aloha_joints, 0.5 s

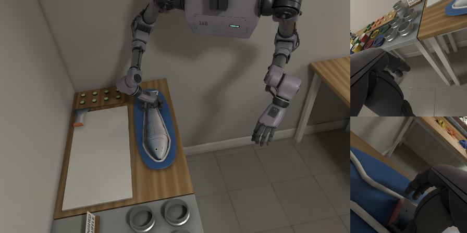R joints -41 40 110 68 -81 -118, 87 -361 34, 0 1 -100, -52 86 1, 71, tips 15 3 125, 24 89 126, 5 89 126, -11 40 64, -27 37 58. L joints -45 5 139 19 -60 -26, 219 235 149, 0 0 -100, -90 44 0, 96, tips 15 12 123, 26 -105 124, 5 -106 125, -16 -106 122, -40 -102 103. Torso joints 710. Base. Camera 1091 239 1027, -67 -31 -68, -35 93 -8
[-0.793, 0.084, 2.434, 0.324, -1.045, -0.450, 1.00, 0.015, 0.012, 0.123, 0.026, -0.105, 0.124, 0.005, -0.106, 0.125, -0.016, -0.106, 0.122, -0.040, -0.102, 0.103, -0.711, 0.692, 1.925, 1.194, -1.406, -2.059, 0.74, 0.015, 0.003, 0.125, 0.024, 0.089, 0.126, 0.005, 0.089, 0.126, -0.011, 0.040, 0.064, -0.027, 0.037, 0.058, 0.710, 0.000, 0.000, 0.000]

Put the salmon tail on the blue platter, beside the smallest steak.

[-0.791, 0.079, 2.433, 0.324, -1.047, -0.454, 1.00, 0.015, 0.012, 0.123, 0.026, -0.105, 0.124, 0.005, -0.106, 0.125, -0.016, -0.106, 0.122, -0.040, -0.102, 0.103, -0.783, 0.810, 2.021, 1.267, -1.335, -1.986, 0.73, 0.015, 0.004, 0.125, 0.024, 0.088, 0.126, 0.005, 0.089, 0.126, -0.012, 0.040, 0.065, -0.027, 0.038, 0.058, 0.710, 0.000, 0.000, 0.000]
